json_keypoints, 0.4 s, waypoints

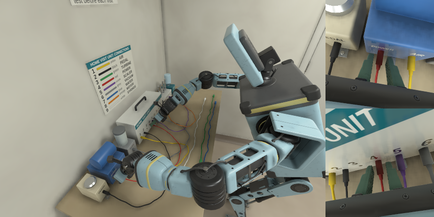R 709 42 51, 64 15 -76, 1 -98 -19, 27. L 707 457 52, 62 -1 -79, -3 -100 -1, 26. Base. Camera 283 758 729, 35 -75 -56, -93 -37 -9
{"right": {"points": [632.6, 23.8, 141.7, 708.9, 64.9, 55.5, 709.2, 19.1, 46.5]}, "left": {"points": [633.1, 457.5, 146.1, 706.7, 433.4, 51.6, 708.0, 479.7, 52.1]}, "base": [0.0, 0.0, 0.000]}

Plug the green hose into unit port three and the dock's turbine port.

{"right": {"points": [565.7, -22.9, 186.8, 647.4, -2.1, 98.3, 636.9, -46.8, 90.3]}, "left": {"points": [568.8, 413.0, 188.8, 646.9, 409.6, 94.8, 636.1, 454.6, 95.7]}}
